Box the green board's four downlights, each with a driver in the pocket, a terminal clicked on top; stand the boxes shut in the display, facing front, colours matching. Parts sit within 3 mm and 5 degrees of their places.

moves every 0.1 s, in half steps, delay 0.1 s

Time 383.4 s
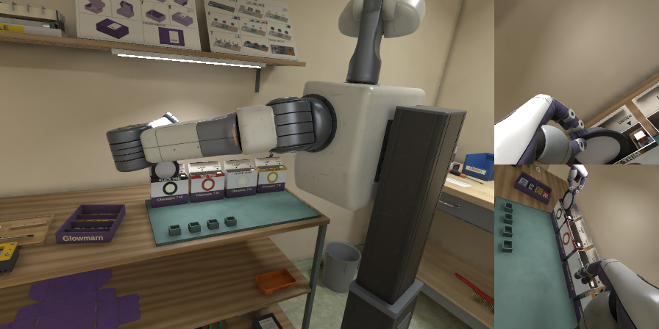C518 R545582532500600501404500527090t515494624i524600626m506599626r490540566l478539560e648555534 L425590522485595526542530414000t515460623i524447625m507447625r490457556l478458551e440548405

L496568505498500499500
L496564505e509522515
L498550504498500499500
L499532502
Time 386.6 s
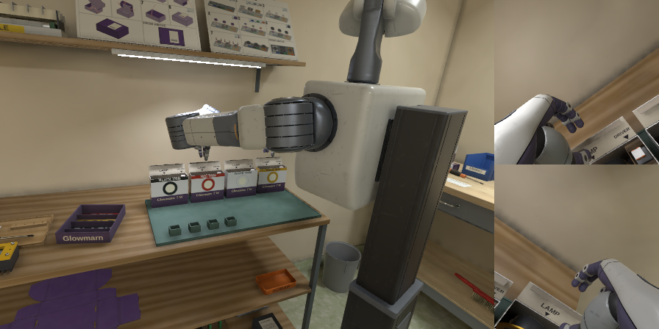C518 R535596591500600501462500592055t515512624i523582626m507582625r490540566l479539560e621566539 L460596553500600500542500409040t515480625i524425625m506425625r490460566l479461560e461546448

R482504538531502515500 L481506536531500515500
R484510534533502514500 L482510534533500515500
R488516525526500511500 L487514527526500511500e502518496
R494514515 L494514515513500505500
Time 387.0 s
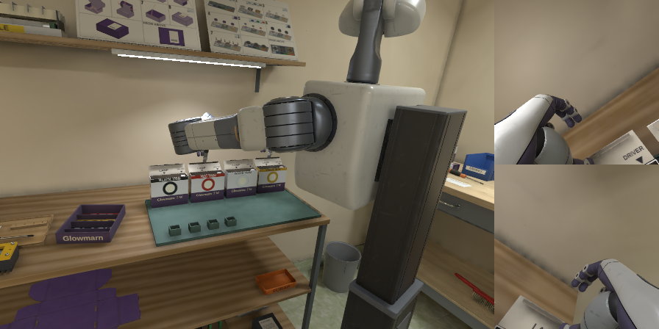C518 R532598598493598518463481591055t515511624i523582626m507582625r490540566l479539560e621569537 L456598561492598517541519411055t515488625i524418625m507418625r490460566l479461560e462550448

R504500495493500497500e502490505 L502500494493500497500
R513490473476500490500 L513492473476500490500
R519520454467500486500 L522522455467500485500
R523562444465500486500 L525560448467500485500
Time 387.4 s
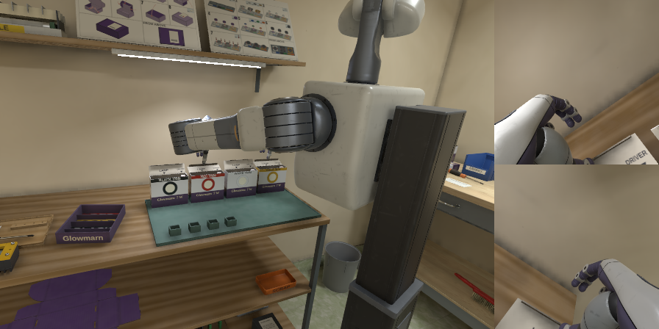C518 R532599598494598517463482591055t515511624i523582626m507582625r490540566l479539560e621568538 L456599561493598516541517410055t515488625i524418625m507418625r490460566l479461560e462549448

R520558452476500490500 L521556453477500488500
R515520463 L518520462
R514482467 L516482466
R515464463 L519464464
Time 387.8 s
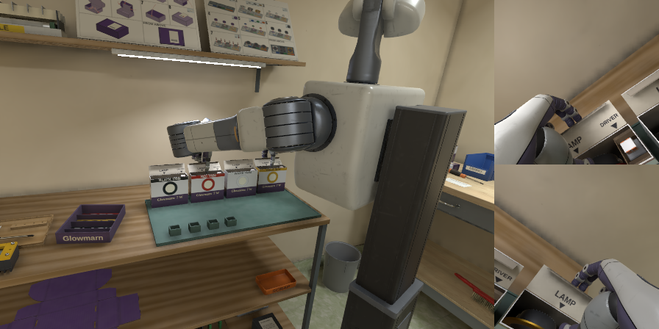C518 R536607588500600501462499593055t515511624i523582626m507582625r490540566l479539560e623570536 L461607551500600500542500409055t515488625i524418625m507418625r490460566l479461560e461551446

R519460458 L518460460
R520468456 L520468456e469486464
R521484453 L521484453e471490465
R519496454 L522496455
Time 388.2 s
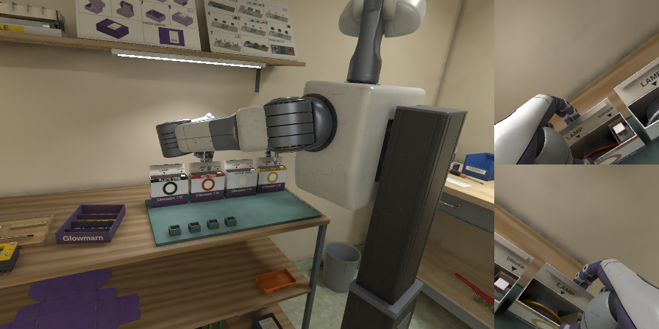C518 R539601580500600501462499593055t515511624i523582626m507582625r490540566l479539560e628568536 L464601543500600500542500409055t515488625i524418625m507418625r490460566l479461560e455549440

R516506461 L519508463
R508512480e514498497 L511514479
R492530520e493502501 L491530518
R477540557 L473538556
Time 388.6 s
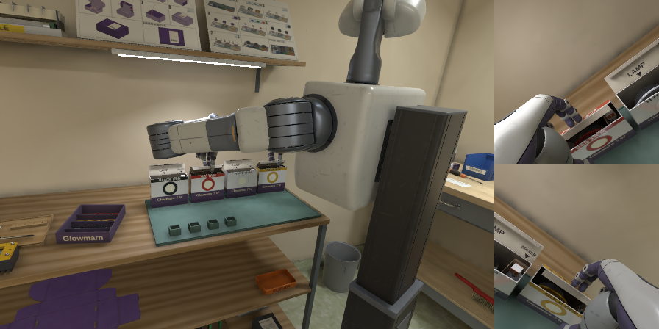C518 R542601573500600501462499593055t515511624i523582626m507582625r490540566l479539560e632568535 L468601536500600500542500409055t515488625i524418625m507418625r490460566l479461560e451549434

R473532562 L473530562
R479512546 L479510546
R489484526 L487484527
R492464519 L490464520
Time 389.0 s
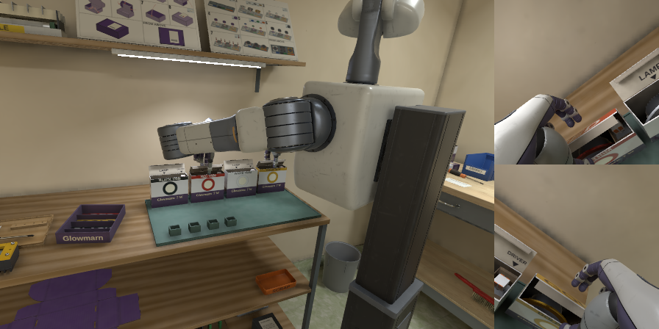C518 R538607583500600500462500593055t515511624i523582626m507582625r490540566l479539560e627570536 L463607546501600499542499409055t515488625i524418625m507418625r490460566l479461560e457551441

R488456530 L486456529
R482460544502500501500 L480460544502500501500
R476472555513500505500 L476472555513500505500
R476484555526500511500 L476486555525500512500e511496511
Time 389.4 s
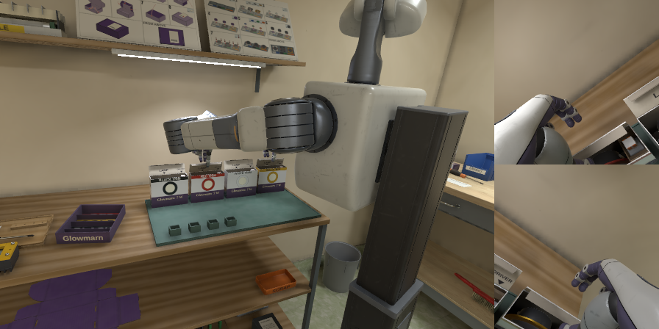C518 R536599588500600501462499593055t515511624i523582626m507582625r490540566l479539560e622567538 L461599551501600500542500409055t515488625i524418625m507418625r490460566l479461560e460547447

R480500544532500513500 L478500543531500515500
R487508532530500512500 L483508532529500514500
R492514520520500508500 L490514520520500508500
R494512515511500505500 L495514513511500505500
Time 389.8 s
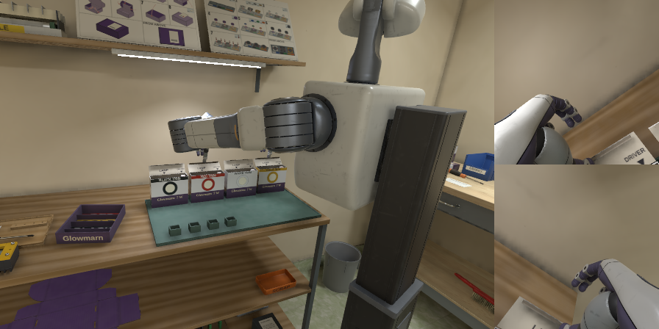C518 R532598598494598518463481591055t515511624i523582626m507582625r490540566l479539560e621568538 L456598561493598517541519411055t515488625i524418625m507418625r490460566l479461560e462548448

R497510507506500502500 L498508506506500502500
L499504502
hold
hold
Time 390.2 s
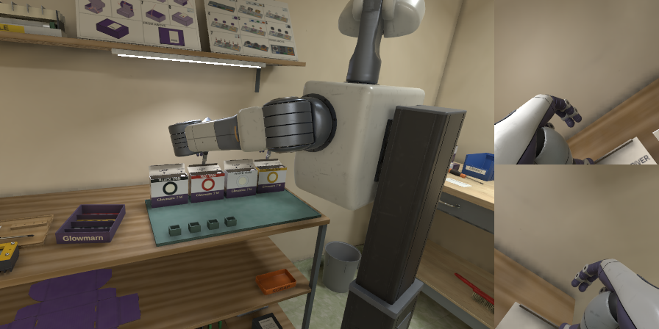C518 R531600600491597524463475590055t515511624i523582626m507582625r490540566l479539560e622570537 L455600563491597523540525412055t515488625i524418625m507418625r490460566l479461560e462551448

hold
hold
hold
hold
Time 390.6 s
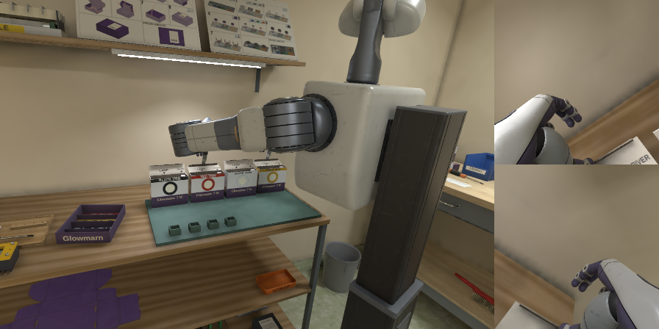C518 R531600600491597524463475590055t515511624i523582626m507582625r490540566l479539560e622570537 L455600563490597523540525412055t515488625i524418625m507418625r490460566l479461560e462551448

R505490487487500495500 L505492487487498495500
R512490470476500490500 L514492471476498490500
R518524456467500486500 L522524457467500485500
R521566448467500486500 L525564450467502485500
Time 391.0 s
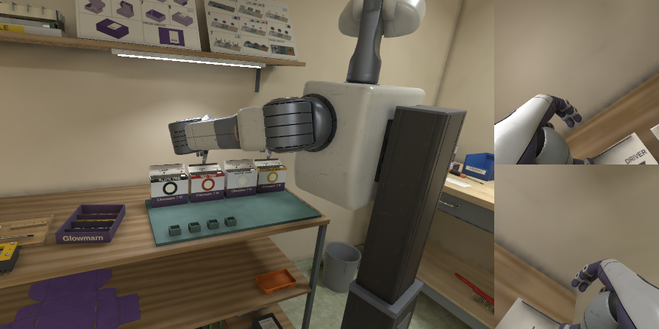C518 R532599598494598517463482591055t515511624i523582626m507582625r490540566l479539560e621568538 L456599560493599516542517411055t515488625i524418625m507418625r490460566l479461560e462549448

R519558454476500490500 L522556455477500488500
R516522461e519500497 L519520463e482502480
R516482466 L516482466498500499500
R516464461 L517464464
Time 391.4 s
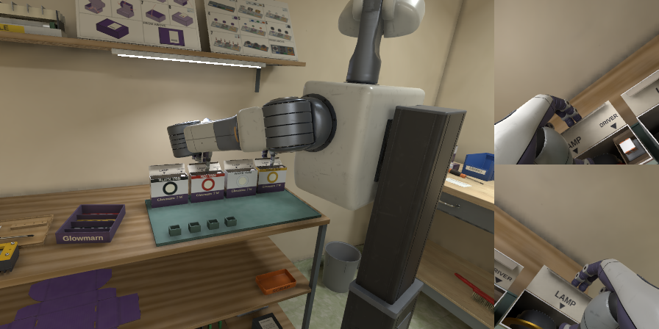C518 R536607588500600501463499593055t515511624i523582626m507582625r490540566l479539560e623570537 L461607551501600500542500409055t515488625i524418625m507418625r490460566l479461560e461551446

R518460460 L518460460
R518468456 L520468456
R521484454 L521484453
R519494454 L521496453
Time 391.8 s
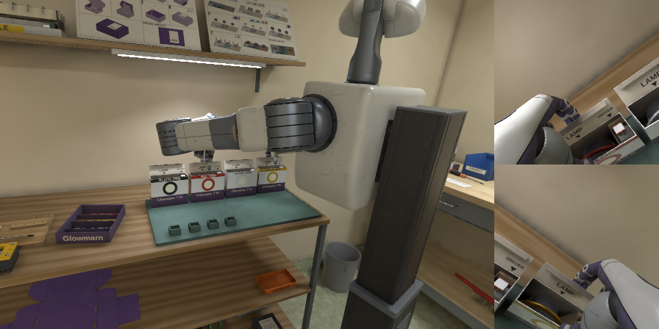C518 R539601580500600501462499593055t515511624i523582626m507582625r490540566l479539560e628568537 L464601543500600500542500409055t515488625i524418625m507418625r490460566l479461560e455548440

R518506462 L518506462
R508514480 L510514480
R492528520 L492530520
R477540557 L475540557e530508542
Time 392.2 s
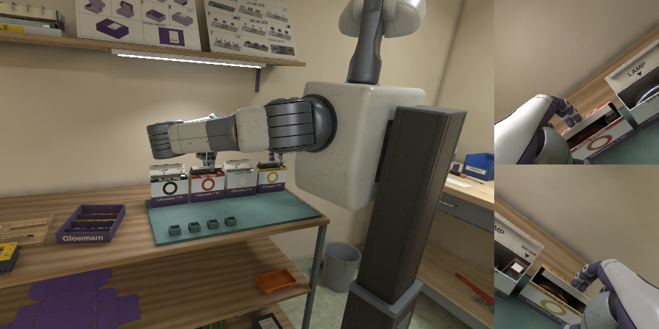C518 R542601573500600501462499593055t515511624i523582626m507582625r490540566l479539560e633568535 L468601536500600500542500409055t515488625i524418625m507418625r490460566l479461560e451549434

R473532562 L473532562e532502548
R479512546 L479510547
R487484527 L487482527
R492464519 L490464520
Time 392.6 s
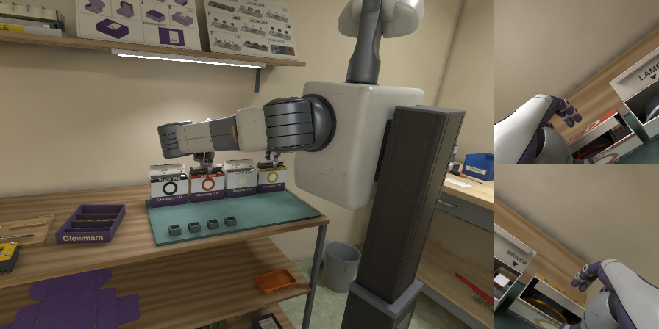C518 R538607583501600500462500593055t515511624i523582626m507582625r490540566l479539560e627570536 L463607546501600499542499409055t515488625i524418625m507418625r490460566l479461560e457550442

R488456530 L486456529
R482458544502500501500 L480460544502500501500
R476472555513500505500 L474472554512500507500
R477486556526500511500 L475486552525500512500
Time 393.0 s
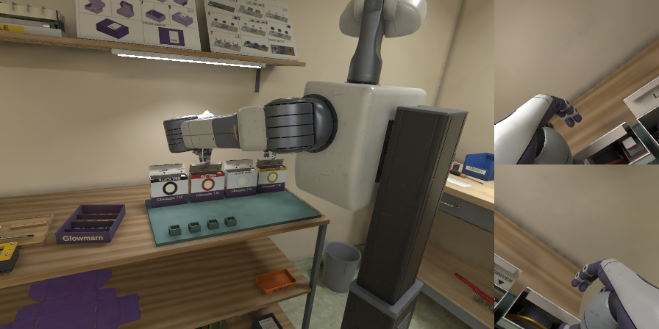C518 R536599588500600501462499593055t515511624i523582626m507582625r490540566l479539560e622567538 L461599551500600500542500409055t515488625i524418625m507418625r490460566l479461560e460547447

R480500544532500513500e504506495 L478500543531500515500
R485508533530500512500 L483508532529500514500
R492512520520500508500 L492514520520500508500
R495512511 L495512511
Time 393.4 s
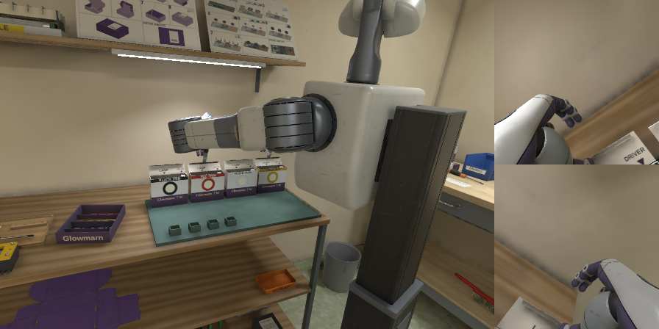C518 R532598598494598519463480591055t515511624i523582626m507582625r490540566l479539560e621568538 L456598561492598517541519411055t515488625i524418625m507418625r490460566l479461560e462549448

R505500493492500499500 L503502493493500497500
R511496474478500491500 L512494475480500492500
R519524458468500487500 L521524459469500485500e498488504
R521562448467500485500 L525562450467500485500e502504501
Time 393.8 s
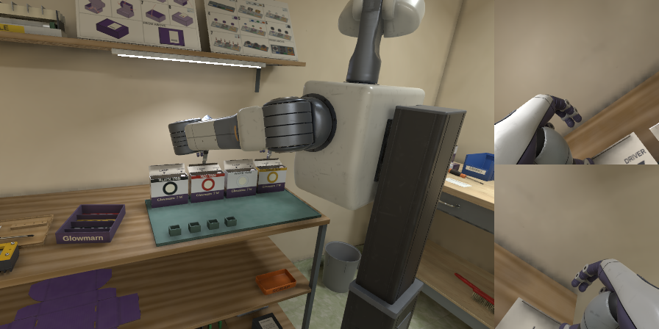C518 R532599598494598516463483591055t515511624i523582626m507582625r490540566l479539560e622568538 L456599561493599516541517410055t515488625i524418625m507418625r490460566l479461560e462549448

R520558452478500491500 L521556453477500488500
R516522461 L518520462
R516482466498500499500 L514482465
R515464463 L517464464
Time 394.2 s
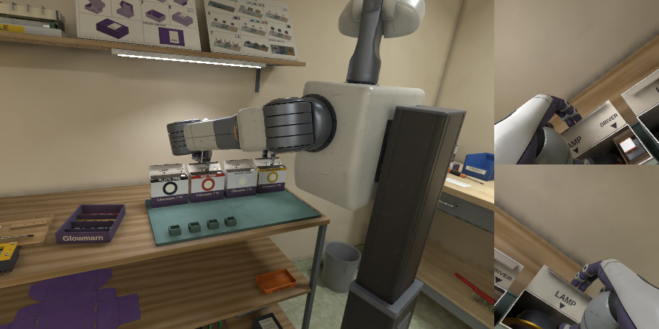C518 R536608588500600501462499593055t515511624i523582626m507582625r490540566l479539560e623570537 L461607551501600500542500409055t515488625i524418625m507418625r490460566l479461560e460550446

R517460459 L518460460
R518470456 L522468457
R521484454 L522482455
R521496454 L522496455
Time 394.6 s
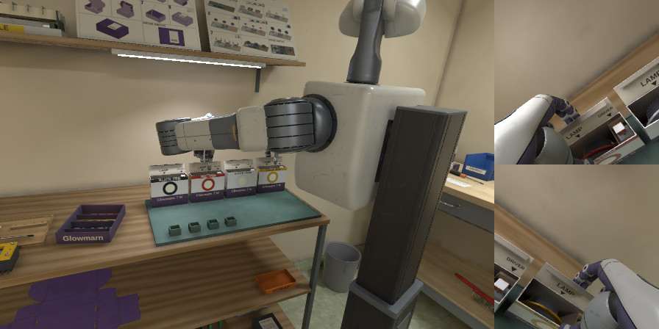C518 R539601580500600501462499593055t515511624i523582626m507582625r490540566l479539560e628568536 L464601543500600500542500409055t515488625i524418625m507418625r490460566l479461560e455548440

R518506462 L518508462
R509512478 L509514478
R490528520 L490528520e511504515
R475540557 L476540555
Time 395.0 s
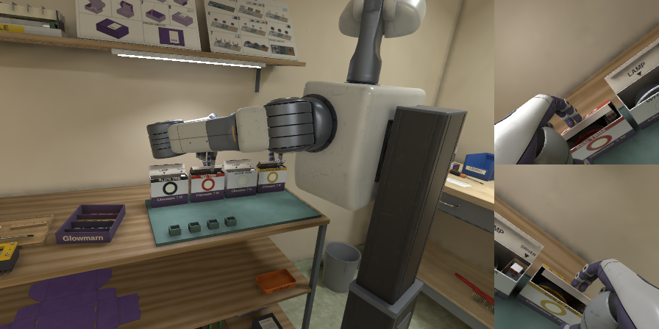C518 R542601573500600501462499593055t515511624i523582626m507582625r490540566l479539560e632568535 L468601536500600500542500409055t515488625i524418625m507418625r490460566l479461560e451549434

R473532562 L473532562
R481512546 L479512546
R489484528 L487484527
R492464519e486482514 L491464518
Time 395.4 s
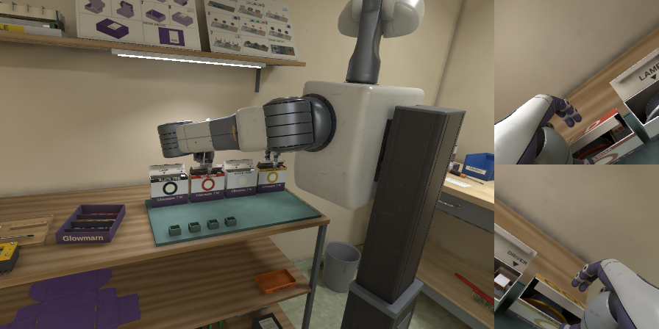C518 R538607583501600500462500593055t515511624i523582626m507582625r490540566l479539560e627570536 L463607546501600499542499409055t515488625i524418625m507418625r490460566l479461560e457550442

R488456530 L486456529
R482458544502500501500 L480460544502500501500
R476472555513500505500 L476472555512500507500
R476484555526500511500 L476486555525500512500
